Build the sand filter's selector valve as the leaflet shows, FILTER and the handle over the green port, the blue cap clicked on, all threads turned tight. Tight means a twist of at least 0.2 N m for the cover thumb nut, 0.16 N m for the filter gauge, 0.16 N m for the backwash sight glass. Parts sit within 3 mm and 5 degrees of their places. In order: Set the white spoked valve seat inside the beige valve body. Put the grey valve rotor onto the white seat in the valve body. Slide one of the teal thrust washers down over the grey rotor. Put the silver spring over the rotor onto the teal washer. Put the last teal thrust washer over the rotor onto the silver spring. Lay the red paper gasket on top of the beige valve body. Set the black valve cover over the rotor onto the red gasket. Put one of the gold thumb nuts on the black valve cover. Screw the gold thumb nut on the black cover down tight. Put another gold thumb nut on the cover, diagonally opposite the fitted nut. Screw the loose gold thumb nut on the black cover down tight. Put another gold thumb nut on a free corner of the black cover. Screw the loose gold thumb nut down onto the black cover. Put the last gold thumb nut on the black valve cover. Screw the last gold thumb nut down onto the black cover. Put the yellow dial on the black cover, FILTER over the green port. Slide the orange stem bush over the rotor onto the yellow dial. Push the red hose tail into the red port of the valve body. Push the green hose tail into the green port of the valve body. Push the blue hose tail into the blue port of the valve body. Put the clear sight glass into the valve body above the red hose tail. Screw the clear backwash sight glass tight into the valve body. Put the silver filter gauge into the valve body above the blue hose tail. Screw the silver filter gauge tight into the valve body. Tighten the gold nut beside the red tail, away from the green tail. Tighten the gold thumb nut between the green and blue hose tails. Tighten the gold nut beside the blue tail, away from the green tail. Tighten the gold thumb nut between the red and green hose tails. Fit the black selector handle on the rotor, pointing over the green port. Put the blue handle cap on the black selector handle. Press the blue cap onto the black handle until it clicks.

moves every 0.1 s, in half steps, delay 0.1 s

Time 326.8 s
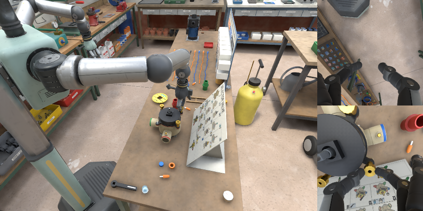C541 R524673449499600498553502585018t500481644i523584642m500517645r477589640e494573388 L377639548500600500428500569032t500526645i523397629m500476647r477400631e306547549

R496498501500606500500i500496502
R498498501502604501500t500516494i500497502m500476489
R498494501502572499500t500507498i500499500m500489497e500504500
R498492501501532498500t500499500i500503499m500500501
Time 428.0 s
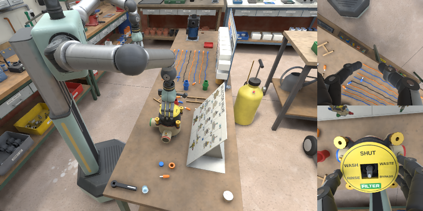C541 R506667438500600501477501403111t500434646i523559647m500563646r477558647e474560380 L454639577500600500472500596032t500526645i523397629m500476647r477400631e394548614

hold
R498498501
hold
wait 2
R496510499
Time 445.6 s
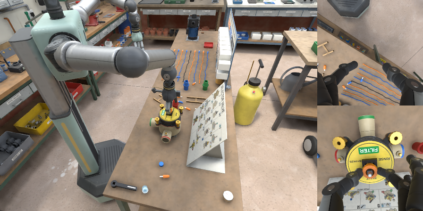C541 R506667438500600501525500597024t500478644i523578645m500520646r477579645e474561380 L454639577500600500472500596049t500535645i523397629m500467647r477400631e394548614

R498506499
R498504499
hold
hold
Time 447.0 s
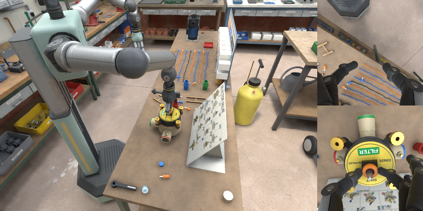C541 R506669439500600501525499597029t500476645i523578645m500522646r477579645e475563380 L454639577500600500472500596049t500535645i523397629m500467647r477400631e394548614

Ri500514492r500514492
Ri500514492r500514492
Ri500513491r500513492
Rt500499500i500510493r500511492
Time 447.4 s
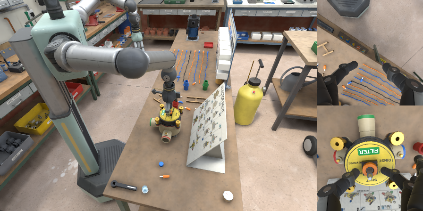C541 R506669439500600501525499597043t500469645i523590638m500529646r477591638e475563380 L454639577500600500472500596049t500535645i523397629m500467647r477400631e394548614

Ri500508494
hold
Ri500504497r500504496
Ri500503498
Ri500503498
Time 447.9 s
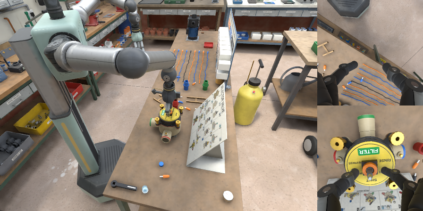C541 R506669439500600501525499597044t500469645i523600631m500530646r477600631e475563380 L454639577500600500472500596049t500535645i523397629m500467647r477400631e394548614

R498498499r500504496
Rr500504496
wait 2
R498468499t500497500m500503500
R500442506501500502500e497470503
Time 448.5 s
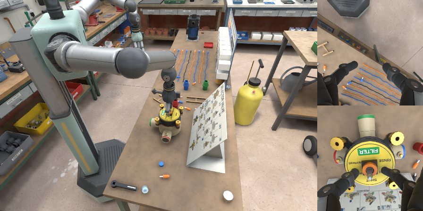C541 R506669439500600501525499597044t500469645i523603629m500530646r477599633e475563380 L454639577500600500472500596049t500535645i523397629m500467647r477400631e394548614

R507440535510510509500r500504496e505470520
R515454568516522517500e518490536
R523476588519528522500e529510555
R526496598522530526500
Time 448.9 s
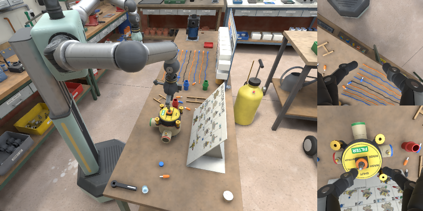C541 R508658446494600507533495594048t500466645i523603629m500532646r477598633e475558383 L454639577500600500472500596049t500535645i523397629m500467647r477400631e394548614

R527514596522532528500r500504496
R526526591520530528500
R524542585517528529500
R521556578517528529500
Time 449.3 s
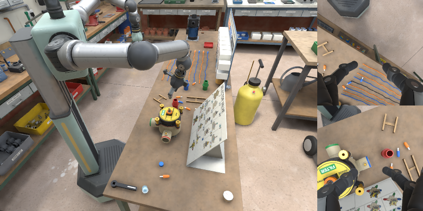C541 R514660468477594525555491583049t500466645i523603629m500533646r477598633e482565397 L454639577500600500472500596049t500535645i523397629m500467647r477400631e394548614

R518564567515528529500r500504496
R516564556514524526500
R511560544512520524500
R508550531508514518500
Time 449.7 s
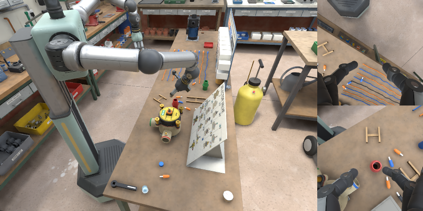C541 R517673483464584541572497570049t500466645i523603629m500533646r477598633e485580414 L454639577500600500472500596049t500535645i523397629m500467647r477400631e394548614

R504542516504508509500r500506494
R500532506
R499518498
Rr500504496
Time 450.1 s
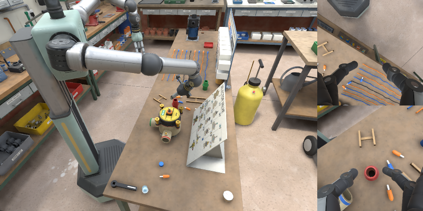C541 R519683488459579546576502565049t500466645i523603629m500533646r477599633e484589425 L454639577500600500472500596049t500535645i523397629m500467647r477400631e394548614

hold
hold
R496512499e499506510
R496526499
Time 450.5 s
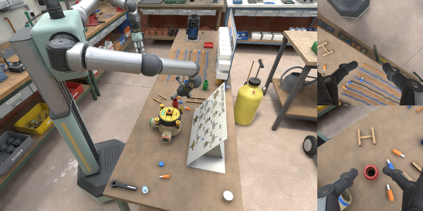C541 R519684488459579546576501565049t500466645i523603629m500533646r477599633e484589425 L454639577500600500472500596049t500535645i523397629m500467647r477400631e394548614

R494534498r500504496
R496532499
R495534497
R496530499
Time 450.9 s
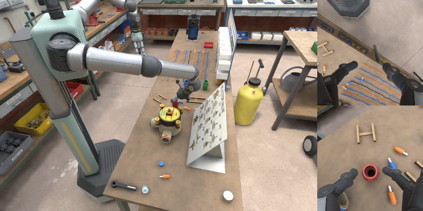C541 R519691488459579546576501565049t500466645i523603629m500533646r477598633e483593429 L454639577500600500472500596049t500535645i523397629m500467647r477400631e394548614

R497524497r500504496
R496514499
hold
hold
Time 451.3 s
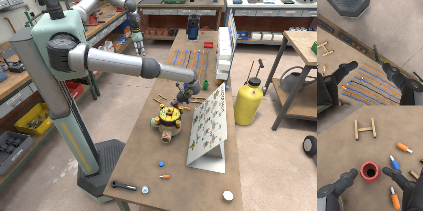C541 R518696488459579546576501565049t500466645i523603629m500533646r477598633e482597432 L454639577500600500472500596049t500535645i523397629m500467647r477400631e394548614

Rt500501500m500499500
R497498497t500505500m500495500
R497500497t500508500m500492500
Rt500511500m500489500
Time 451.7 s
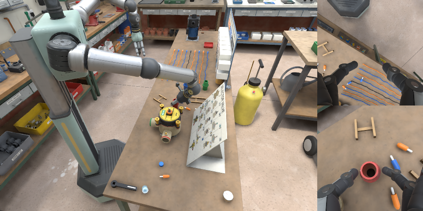C541 R519696488460579546576501565045t500468645i523603629m500531646r477598633e482597432 L454639577500600500472500596049t500535645i523397629m500467647r477400631e394548614

Rt500511500m500489500
Rt500505499i500499501m500493499r500504497
Rt500511496i500497503m500484494r500501499
Rt500517493i500494505m500473488r500498502
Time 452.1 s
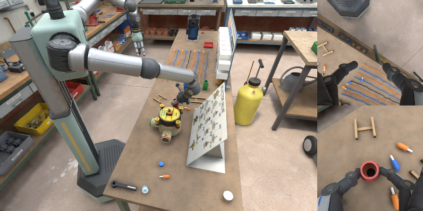C541 R519697488460579546576501565030t500475645i523602630m500523647r477599632e482597433 L454639577500600500472500596049t500535645i523397629m500467647r477400631e394548614

Rt500519493i500492506m500472488r500494505
Rt500520493i500493505m500471488r500494505
Rt500519493i500494505m500472488r500494505
Ri500493504r500494504
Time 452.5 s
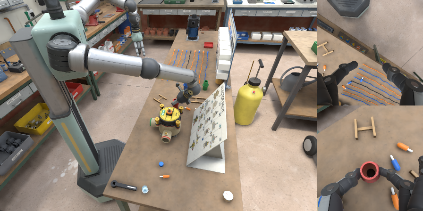C541 R519697488460579546576501565027t500477644i523594636m500521646r477594636e482597433 L454639577500600500472500596049t500535645i523397629m500467647r477400631e394548614

Ri500493504
Ri500493504r500497502
Ri500493504r500496502
Ri500493504r500496503
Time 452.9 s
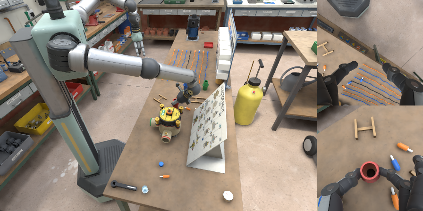C541 R519697488460579546576501565027t500477644i523587641m500522646r477589640e482597433 L454639577500600500472500596049t500535645i523397629m500467647r477400631e394548614

Ri500493504
Rr500497502
R495494497i500497501r500501499
R495486497
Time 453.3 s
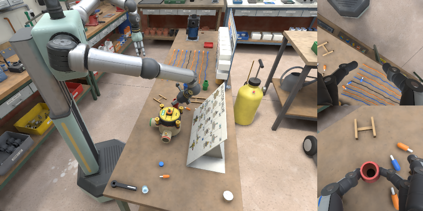C541 R518697488460579546576501565027t500477644i523579645m500522646r477585643e482597433 L454639577500600500472500596049t500535645i523397629m500467647r477400631e394548614

R497474497i500499500r500502499
R497458497r500498501
R497444497
R495440497r500500499
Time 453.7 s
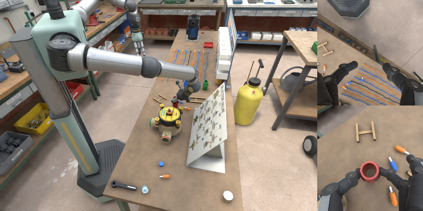C541 R519690488460579546576501565027t500477644i523578645m500522646r477586642e483594429 L454639577500600500472500596049t500535645i523397629m500467647r477400631e394548614

R494446498r500499500
R494466498r500498501
Rr500495502
hold
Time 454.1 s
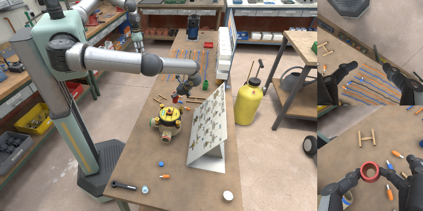C541 R518681488460579546576501565027t500477644i523578645m500522646r477584643e485587423 L454639577500600500472500596049t500535645i523397629m500467647r477400631e394548614

hold
Rr500497501
R497498497
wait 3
R497470497
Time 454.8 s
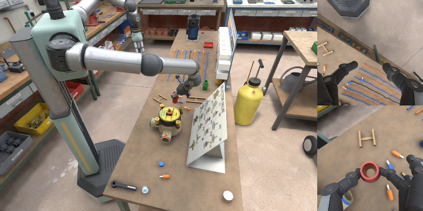C541 R518681488460579546576501565027t500477644i523578645m500522646r477578645e485587423 L454639577500600500472500596049t500535645i523397629m500467647r477400631e394548614

R495438497
R495412497
R494404498
R496400499e504440485
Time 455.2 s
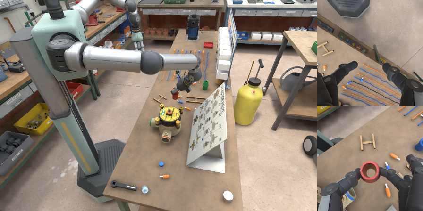C541 R518670488460579546576501565027t500477644i523578645m500522646r477578645e485581418 L454639577500600500472500596049t500535645i523397629m500467647r477400631e394548614

R496402499
R497410497
R495422497
R494436498
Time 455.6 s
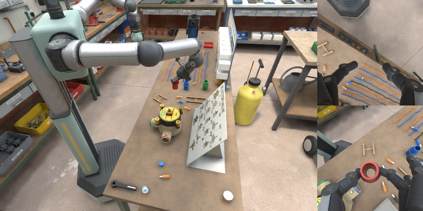C541 R518650488460579546576501564027t500477644i523578645m500522646r477578645e485570413 L454639577500600500472500596049t500535645i523397629m500467647r477400631e394548614

R496450499
R496460499
R496468499e498478508
R497482497e497482510
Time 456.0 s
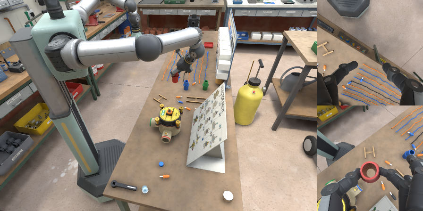C541 R518638488460579546576501565027t500477644i523578645m500522646r477578645e485564412 L454639577500600500472500596049t500535645i523397629m500467647r477400631e394548614

hold
hold
hold
B500499496
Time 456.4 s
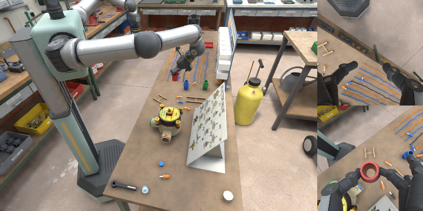C541 R518636488460579546576501565027t500477644i523578645m500522646r477578645e485561411 L454639577500600500472500596049t500535645i523397629m500467647r477400631e394548614

B499497486
B498495472
B497492458
B497489446
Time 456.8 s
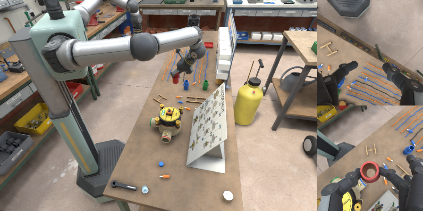C541 R518636479462579548580501560027t500477644i523578645m500522646r477578645e482561406 L460640571500600500478500598050t500535645i523397629m500467647r477400631e399548612

B496487436
B496487430
B496487428
B496486429
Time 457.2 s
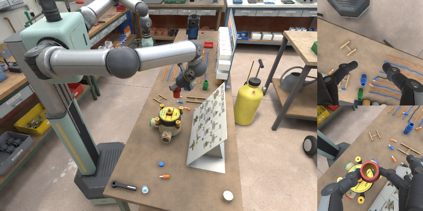C541 R516636442472579555590501543027t500477644i523578645m500522646r477578645e467561380 L477639544500600500498500600050t500535645i523397629m500467647r477400631e424548597

B495487431
B496489439
B497490449
B498492461
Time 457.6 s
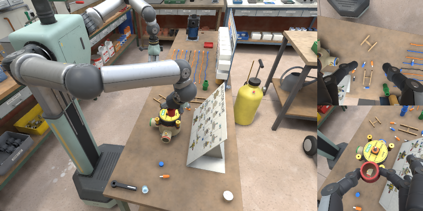C541 R507636407484579559597501525027t500477644i523578645m500522646r477578645e445561355 L488639515500600500517500599050t500535645i523397629m500467647r477400631e447548577

B498495475
hold
hold
hold
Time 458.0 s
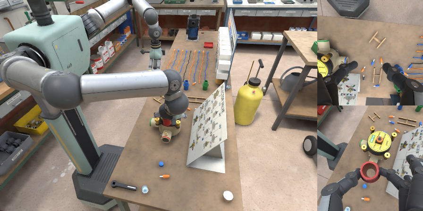C541 R502636396488579560598501519027t500477644i523578645m500522646r477578645e435561346 L490639505500600500523499597050t500535645i523397629m500467647r477400631e456548568

hold
hold
hold
hold
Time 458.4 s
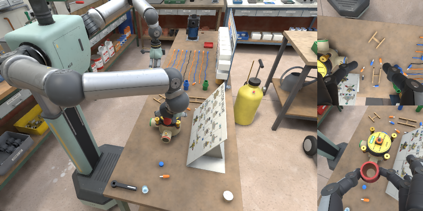C541 R502636398487579560598501519027t500477644i523578645m500522646r477578645e436561347 L490639507500600500523500597050t500535645i523397629m500467647r477400631e455548568

hold
hold
R493518496506478479500
R488540491511456457500
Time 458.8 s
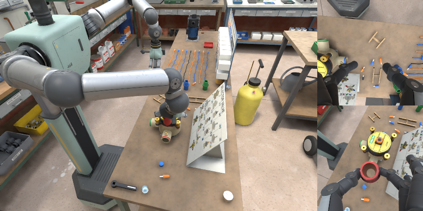C541 R502637397488579560598499521027t500477644i523578645m500522646r477578645e436561347 L490639506500600500523500597050t500535645i523397629m500467647r477400631e455548568

R485550488513450450500
R487548486514450448500
R488546489512450447500
R488548489510450447500
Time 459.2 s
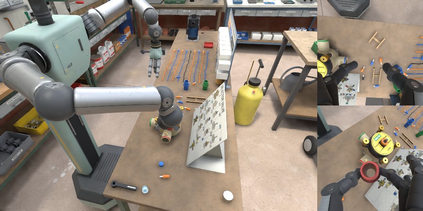C541 R500647395493576564576462553027t500477644i523578645m500521646r477578645e431566340 L490639506500600500523500597050t500535645i523397629m500467647r477400631e455548568

R488546491508450446500
R486548490506452446500
R486548490506452444500
R487548488506452444500e486518490
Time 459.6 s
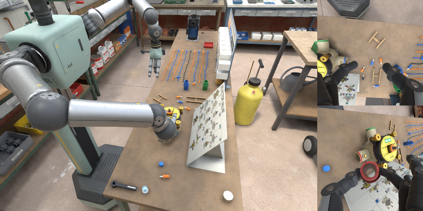C541 R498658393499574567532436570027t500477644i523578645m500521646r477578645e426571335 L490639506500600500523500597050t500535645i523397629m500467647r477400631e455548568

R488546489504452443500e491514494
R490544489502454443500e491520494
R488546491501456442500e492522492
R488548491501456442500e492520498
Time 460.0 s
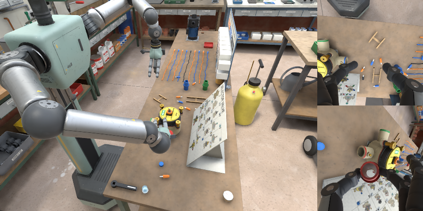C541 R496669391505571571477432570027t500477644i523578645m500521646r477578645e423574332 L490639506500600500523500597050t500535645i523397629m500467647r477400631e455548568

R488548489499456440500e493526496
R488546489499456440500e493536496
R488546491497456439500e492538498
R491544494497458439500e492542500
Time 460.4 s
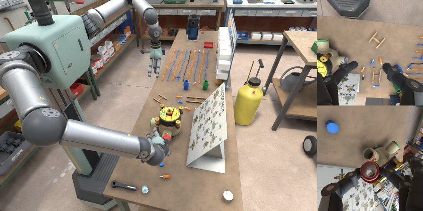C541 R494679388512567574430453554027t500477644i523578645m500521646r477578645e421580331 L490639506500600500523500597050t500535645i523397629m500467647r477400631e455548568

R491546494495460439500
R493544496494462443500
R495546503495470455500e501540513
R497546510497482470500e504546516
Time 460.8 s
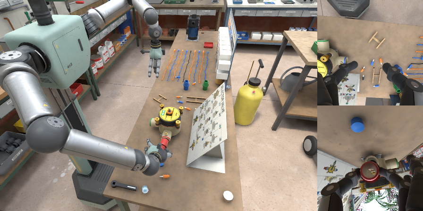C541 R493689387517563576405491529027t500477644i523578645m500522646r477578645e420587331 L490639506500600500523500597050t500535645i523397629m500467647r477400631e455548568

R498540514498492485500e508538517
R500528515
R501512511
hold
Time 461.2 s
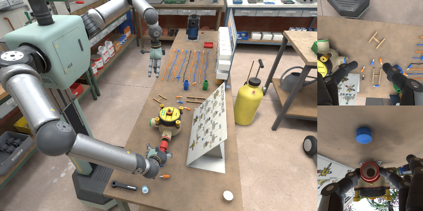C541 R493697390519562576403500524027t500477644i523578645m500522646r477578645e420595334 L490639506500600500523500597050t500535645i523397629m500467647r477400631e455548568

hold
hold
R498498499
hold
R500498500
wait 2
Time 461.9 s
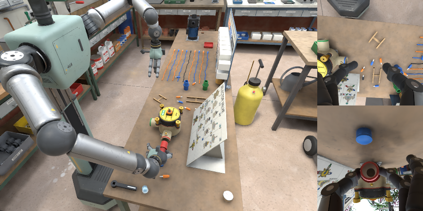C541 R494698390519562576403500524027t500477644i523578645m500522646r477578645e421595334 L490639506500600500523500597050t500535645i523397629m500467647r477400631e455548568

hold
R501500513502500499500t500527488m500461479r500501500
R502502523504500499500t500531485m500457474
R501502521504500499500m500456474r500500501
R500500515t500531485
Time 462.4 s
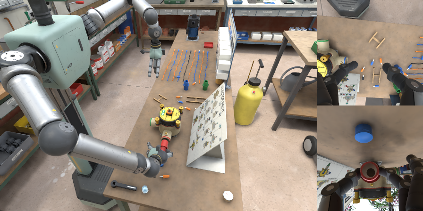C541 R494698393519561577403500524026t500477644i523578645m500521645r477579645e421596335 L490639506500600500523500597050t500535645i523397629m500467647r477400631e455548568

R499498510r500499500
R501498511
R501498511
R499498510
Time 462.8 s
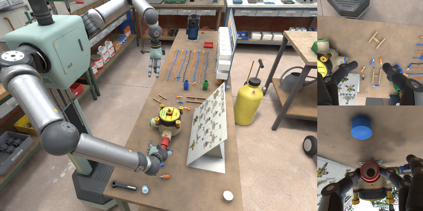C541 R495698395519560578403500524026t500477644i523578645m500521645r477578645e422597336 L490639506500600500523500597050t500535645i523397629m500467647r477400631e455548568

hold
hold
hold
R500498508
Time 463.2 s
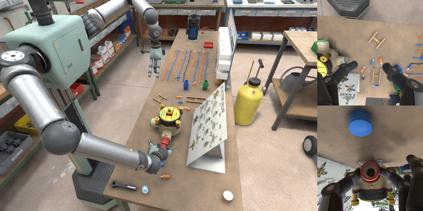C541 R495698397519560578403500524026t500477644i523578645m500521645r477578645e422597336 L490639506500600500523500597050t500535645i523397629m500467647r477400631e455548568

R503498519
R504498524
R504498524
R504498524
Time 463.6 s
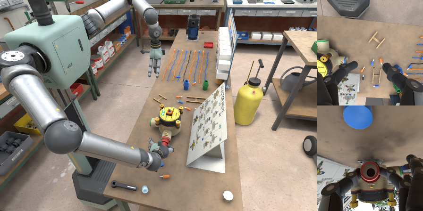C541 R496698400519560578403500524026t500477644i523578645m500521645r477578645e423598337 L490639506500600500523500597050t500535645i523397629m500467647r477400631e455548568

R503498521
R502498515
R499498510
R500498506
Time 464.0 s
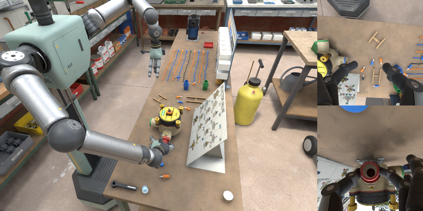C541 R497698404519560578403500524026t500477644i523578645m500521645r477578645e425598339 L490639506500600500523500597050t500535645i523397629m500467647r477400631e455548568

R500498508
hold
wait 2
R498498506t500516494m500475490
R499498504t500499500m500499500
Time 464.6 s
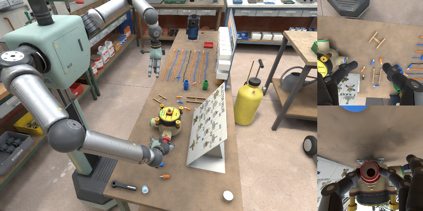C541 R497698404519560577403500524027t500477644i523578645m500522646r477578645e425598339 L490639506500600500523500597050t500535645i523397629m500467647r477400631e455548568

Rm500500501
R499498504m500501500
Rt500500499
Rt500499500m500501500
Rt500496500i500502499m500505500r500502499
Rt500492501i500512494m500509501r500512494
Rt500491501i500514492m500510501r500517491
Rt500494501i500514492m500506501r500514492
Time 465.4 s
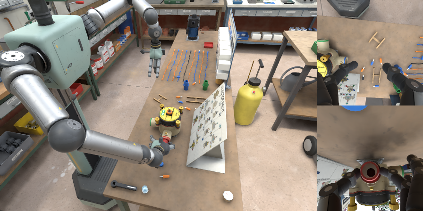C541 R497698405519560578403500524037t500472644i523581644m500527646r477581644e425599339 L490639506500600500523500597050t500535645i523397629m500467647r477400631e455548568

Ri500513491m500502500r500513491
Ri500511492m500499500r500509493
Ri500508493m500499500r500508494
hold
